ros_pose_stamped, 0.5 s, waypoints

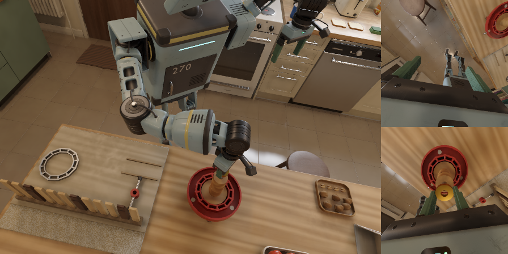R 567 -136 266, 0 0 -100, 34 -94 0, 40. L 352 251 495, 0 0 -100, 0 -100 0, 110. Base. Camera 798 -477 986, -49 37 -79, 50 86 9
right_pose: {position: {x: 0.5671, y: -0.1355, z: 0.2663}, orientation: {x: -0.985, y: -0.173, z: -0.001, w: 0.001}}
right_gripper: {position: 0.0402}
left_pose: {position: {x: 0.3522, y: 0.2515, z: 0.4945}, orientation: {x: 1.000, y: 0.001, z: 0.000, w: 0.000}}
left_gripper: {position: 0.1100}
base: {forward: 0.0000, left: 0.0000, turn_left: 0.000}

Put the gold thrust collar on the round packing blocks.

right_pose: {position: {x: 0.5684, y: -0.1349, z: 0.2394}, orientation: {x: -0.985, y: -0.173, z: -0.001, w: 0.005}}
right_gripper: {position: 0.0303}
left_pose: {position: {x: 0.3518, y: 0.2507, z: 0.4948}, orientation: {x: 1.000, y: 0.001, z: 0.000, w: 0.000}}
base: {forward: 0.0000, left: -0.0001, turn_left: 0.000}
